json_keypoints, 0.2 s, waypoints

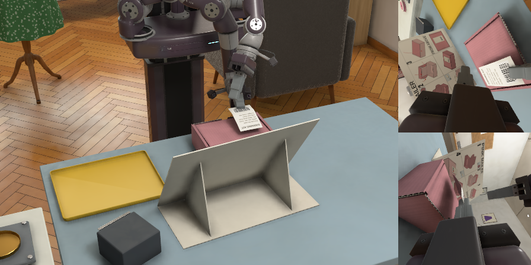R 472 51 118, 96 -27 1, -1 0 100, 0. L 544 -1 208, 41 -45 -79, -54 58 -61, 0. Base. Camera 2007 -586 1044, -81 26 -52, 32 95 -2
{"right": {"points": [356.0, 82.9, 117.5, 471.7, 50.8, 108.1, 471.6, 50.9, 128.4]}, "left": {"points": [494.8, 53.5, 303.0, 539.1, 4.9, 202.1, 549.9, -6.6, 214.4]}, "base": [0.0, 0.0, 0.000]}

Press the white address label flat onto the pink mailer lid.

{"right": {"points": [355.1, 47.5, 117.8, 470.8, 15.5, 108.3, 470.7, 15.5, 128.3]}, "left": {"points": [494.9, 52.7, 303.1, 538.9, 4.6, 201.8, 550.2, -7.5, 214.6]}}
